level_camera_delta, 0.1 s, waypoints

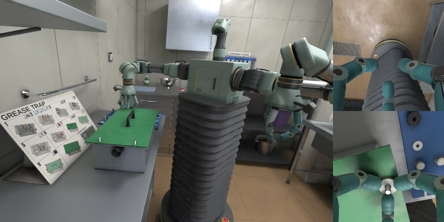R -219 337 1008, 1 100 1, 74 -2 67, 20, tips 0 -19 132, 15 7 132, -16 8 132. L 361 217 487, 0 100 0, -85 0 -53, 34, tips 0 25 147, 21 -13 146, -22 -13 147. Base. Camera 492, 2 32 95, 100 -7 0

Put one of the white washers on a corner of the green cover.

R499481500500500500508t500496500i504503500m496503500 L500500500500500500501t500501500i500500500m499500500 B500500500
